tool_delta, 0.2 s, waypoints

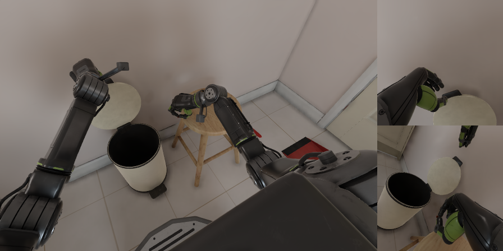R -47 606 517, -20 97 13, -93 -23 30, 0, tips 18 36 107, 20 51 107, 6 44 65, -10 42 58, -22 41 52. L -316 410 527, -12 82 56, 60 51 -62, 22, tips 15 -28 125, 21 -65 126, 4 -65 125, -13 -66 121, -27 -68 110. Camera 1083, 0 79 61, 100 0 0

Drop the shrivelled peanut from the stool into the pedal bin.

R532539520494498500500t500504498i501496498m500500500r500500500l500500500 L500500500500500500501t500500500i500500500m500500500r500500500l500500500
